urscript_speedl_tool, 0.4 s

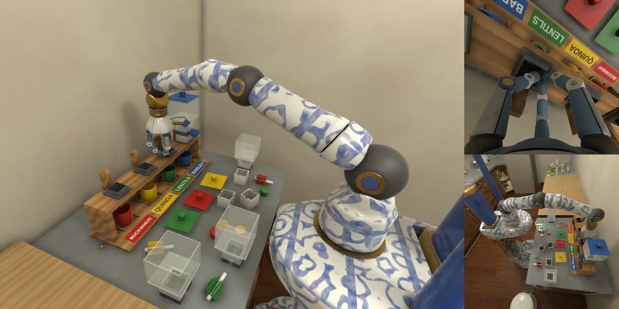R -225 457 758, 0 100 3, -33 2 -94, 5, tips 0 -12 147, 8 6 145, -7 5 145. Base. Camera 609, 4 51 86, 100 -7 0

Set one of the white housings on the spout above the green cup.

speedl(in_tool([0.020, -0.009, -0.054, 0.00, 0.00, 0.00]), a=5)
rq_move(232)
set_thumb([0.000, -0.008, -0.002])
set_index([0.008, 0.004, 0.001])
set_middle([-0.010, 0.005, 0.001])
set_base([0.000, 0.000, 0.000])
